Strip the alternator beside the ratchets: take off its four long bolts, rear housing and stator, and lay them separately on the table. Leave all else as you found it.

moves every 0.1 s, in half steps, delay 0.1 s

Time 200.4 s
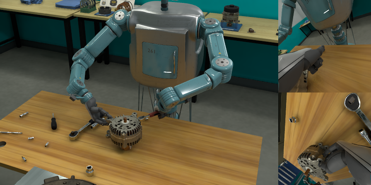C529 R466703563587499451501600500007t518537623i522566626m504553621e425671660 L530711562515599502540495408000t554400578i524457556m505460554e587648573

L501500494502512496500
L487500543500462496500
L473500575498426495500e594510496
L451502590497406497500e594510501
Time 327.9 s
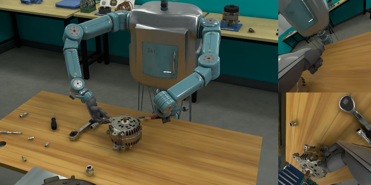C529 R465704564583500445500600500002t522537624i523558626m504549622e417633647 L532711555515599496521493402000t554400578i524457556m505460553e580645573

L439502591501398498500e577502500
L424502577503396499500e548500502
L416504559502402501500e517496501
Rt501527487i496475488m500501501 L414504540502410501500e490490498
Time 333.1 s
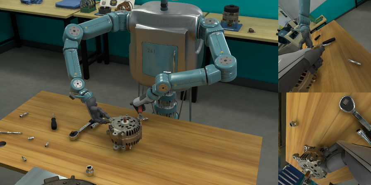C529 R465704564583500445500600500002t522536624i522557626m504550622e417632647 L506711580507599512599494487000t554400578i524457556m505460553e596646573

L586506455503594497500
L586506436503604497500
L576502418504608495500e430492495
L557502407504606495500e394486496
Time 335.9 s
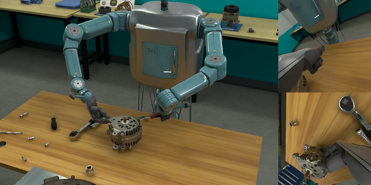C529 R465704564583500445499600500002t522536624i522556625m504550622e417633647 L532711556514599497522494403000t554400578i524457556m505460553e580644572

L500500485502518496500
hold
hold
L496500529502474496500
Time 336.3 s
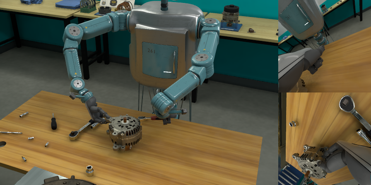C529 R465704564583500445499600500002t522536624i522556625m504549622e417633647 L533711550514599495502494400000t554400578i524457556m505460553e570644575

L491502559501446498500
L478500582501422498500e610506486
L459502591501406498500e599504494
L439502591501396498500e579502500
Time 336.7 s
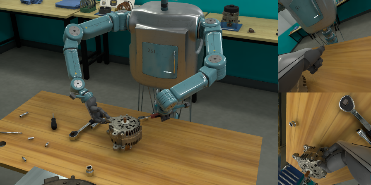C529 R465704564583500445499600500002t522536624i522556625m504549622e417633647 L531711560515599498535493407000t554400578i524457556m505460553e586644572

L425502580503396499500e547500503
L416504561502402501500e515494500
L414504540502410501500e489486495
L419504525502420501500
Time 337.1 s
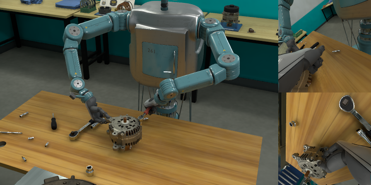C529 R465704564583500445499600500002t522536624i522556625m504549622e417633647 L516711577512599508589492455000t554400578i524457556m505460553e597643572

L426504513502430501500
L463504503502466501500
L521504496501520498500
L565504487501560498500
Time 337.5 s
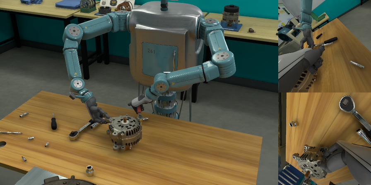C529 R465704564583500445500600500002t522536624i522556625m504549622e417633647 L502711581506599513600494499000t554400578i524457556m505460553e592641571

L581504477503578499500e533532510
L585502462503588497500
L586504445503598497500
L580504424505606498500
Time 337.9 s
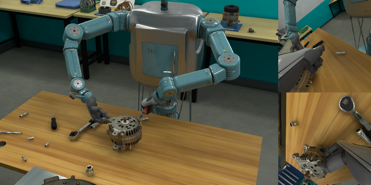C529 R465704564583500445499600500002t522536624i522556625m504549622e417632647 L517711576512599508587493452000t554400578i524457556m505460553e598645572

L567502410506608496500
L547502405504602495500
L527502416504586495500
L510502443502558495500
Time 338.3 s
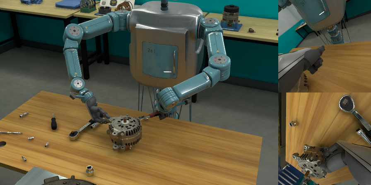C529 R465704564583500445499600500002t522536624i522556625m504549622e417633647 L531711559515599498532494405000t554400578i524457556m505460553e584645572

L501502498502506496500e485496500
L490504546499456497500e565500487
L475504581499420497500e599506490
L456504592501404498500e596506497
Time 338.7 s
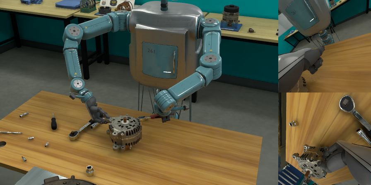C529 R465704564583500445499600500002t522536624i522556625m504549622e417633647 L532711556515599497523493403000t554400578i524457556m505460553e581644572

L436504589503396499500
L422506577503396499500
L417506557502404501500
L417506537502412501500e486488496
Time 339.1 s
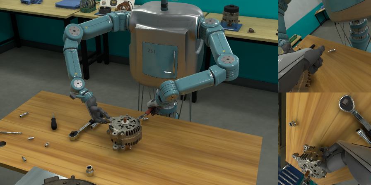C529 R465704564583500445499600500002t522536624i522556625m504549622e417633647 L519711575513599506582492443000t554400578i524457556m505460553e597645572

L422506522502422501500
L430508510500434500500
L477508503500478500500
L530508496501528498500
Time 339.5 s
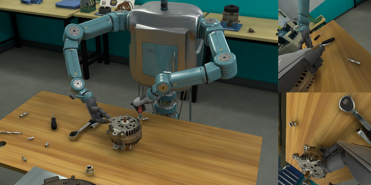C529 R465704564583500445499600500002t522536624i522556625m504549622e417633647 L502711580507599512600494497000t554400578i524457556m505460553e593642571

L569506487502564496500
L582504473503580497500e527528508
L587506458503592497500
L588506441503600497500
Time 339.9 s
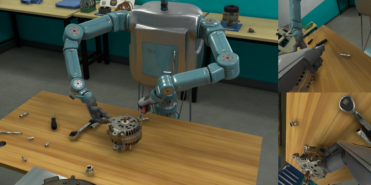C529 R465704564583500445499600500002t522536624i522556625m504549622e417633647 L513711578511599509593493464000t554400578i524457556m505460553e597644572

L579504422504606495500
L563504410504606495500
L544504406504600495500
L525504415504586495500
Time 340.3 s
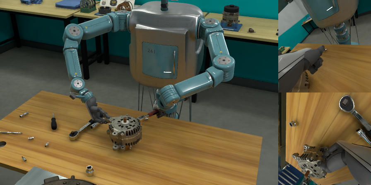C529 R465704564583500445499600500002t522536624i522556625m504549622e417633647 L529711563515599500545493411000t554400578i524457556m505460553e589646572

L510502454502548495500
L500504511500494496500e503496499
L488506556499446497500e575502490
L470504585501416498500e602510493
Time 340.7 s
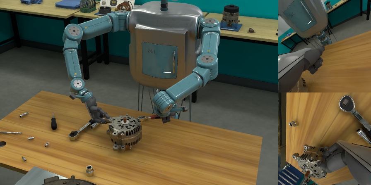C529 R465704564583500445499600500002t522536624i522556625m504549622e417632647 L532711553515599496514494401000t554400578i524457556m505460553e577645573

L452504592501402498500e595512499
L435506587501396498500e569508503
L422508572500398500500e539500502
L417508553502406501500
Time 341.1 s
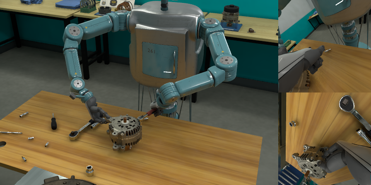C529 R465704564583500445499600500002t522536624i522556625m504549622e417633647 L523711572514599505573493432000t554400578i524457556m505460553e596646572

L419508534502416501500
L423510520500424500500
L437508509501440498500
L488508501501488498500
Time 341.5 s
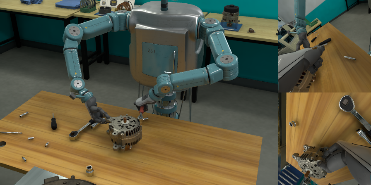C529 R465704564583500445499600500002t522536624i522556625m504549622e417633647 L505711580507599511599494488000t554400578i524457556m505460553e595644572

L542508495501538498500
L575506485502570496500
L582506473502582496500e520526509
L586506455503592497500e501526507
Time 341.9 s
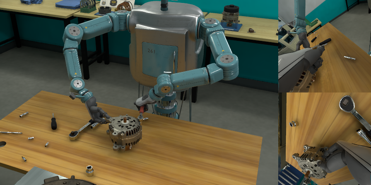C529 R465704564583500445499600500002t522536624i522556625m504549622e417633647 L510711579509599510597494475000t554400578i524457556m505460553e597644572

L588504436504602495500e470510499
L576504418504608495500e434496495
L559504408504606495500e401488497
L538504410503596497500e380482503
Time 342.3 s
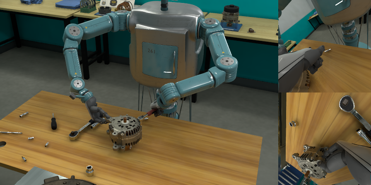C529 R465704564583500445499600500002t522536624i522556625m504549622e417633647 L527711567515599502558493419000t554400578i524457556m505460553e593647573

L521502419502582495500e368486515
L507502464502538496500e429494507
Rt502528487i498477489 L497502521502484496500
L487504564499440497500
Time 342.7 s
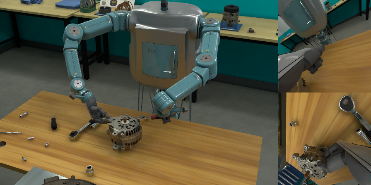C529 R465704564583500445500600500002t522536624i522556625m504549622e417633647 L532711552514599496510494401000t554400578i524457556m505460553e574644574

L468504586499414497500
L447502593501400498500
L428504586501394498500
L419504569503398499500
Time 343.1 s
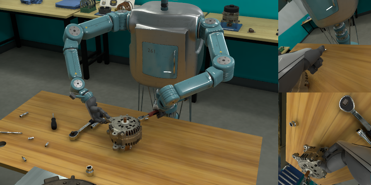C529 R465704564583500445499600500002t521536624i521556625m504550622e417633647 L526711568515599502561493421000t554400578i524456556m505460553e594647573

L414506549502406501500
L415508532500414500500
L422506518500424500500e463490494
L448506507502452501500e469492495
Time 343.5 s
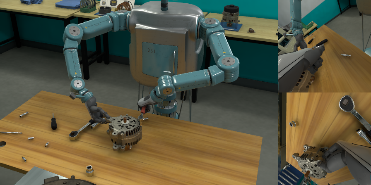C529 R465704564583500444499600500002t521536624i521556625m504550622e417633647 L508711579509599511598493479000t554400578i524456556m505460553e596647573

L504504500503504499500
L554504492502550496500
L579504481502576496500
L585502468503586497500
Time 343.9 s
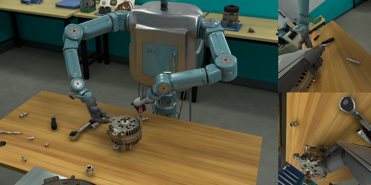C529 R465704564583500445499600500002t521536624i521556625m504550622e417633647 L507711580508599512599494484000t554400578i524456556m505460553e596645572

L587502449503596497500
L582502429503604497500
L570502417503606497500
L553500407504604495500e392484497
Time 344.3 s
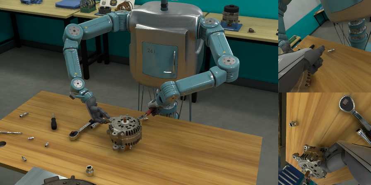C529 R465704564583500445499600500002t521536624i521556625m504550622e417633647 L524711570514599504568493427000t554400578i524456556m505460553e596647573

L533500412504592495500e373480504
L517500424504576495500e369486518
L504500456503546497500
L501498483502520496500
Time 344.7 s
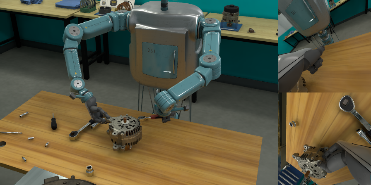C529 R465704564583500445499600500002t521536624i521556625m504550622e417633647 L532711552514599496510494401000t554400578i524457556m505460553e574644574

hold
L500500500
hold
hold
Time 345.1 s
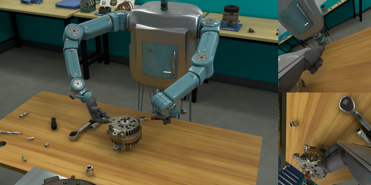C529 R465704564583500444499600500002t521536624i521556625m504550622e417633647 L533711550515599495502494400000t554400578i524457556m505460553e569644575

L496502529501474498500
L490500561501444498500
L478500584501420498500e610506486
L459502591501406498500e601506495
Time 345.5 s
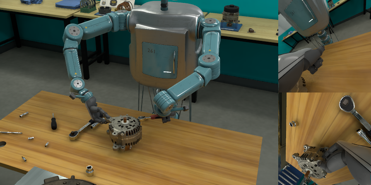C529 R465704564583500444499600500002t521536624i521556625m504550622e417633647 L532711555515599497521493402000t554400578i524456556m505460553e580645573

L439504591500398500500e579506500
L423502579502396501500e549502502
L416504561502402501500e517496501
L416504541502410501500e490490498
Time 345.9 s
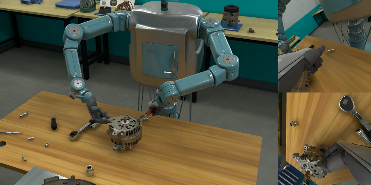C529 R465704564583500445499600500002t521536624i521556625m504550622e417633647 L520711574514599506580493440000t554400578i524456556m505460553e597645572

L420504526502420501500e472486494
L426504513502430501500
L465504504502468501500
L521504496501520498500
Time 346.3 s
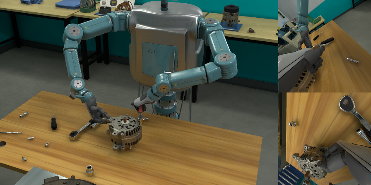C529 R465704564583500444499600500002t521536624i521556625m504550622e417633647 L503711580507599512600494495000t554400578i524456556m505460553e593642571

L565504487501560498500
L579502476503578499500e531526509
L584502463503588497500e514530508
L586502445503598497500e486516502
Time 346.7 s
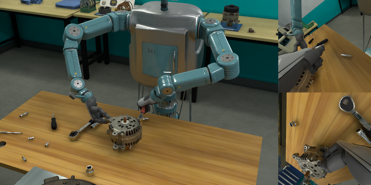C529 R465704564583500445499600500002t521536624i521556625m504550622e417633647 L512711578511599510594493466000t554400578i524457556m505460553e597644572

L580502424503606497500e451502498
L567502410505608498500e416496497
L547500405504602495500e387492502
L527502416504586495500e374492511
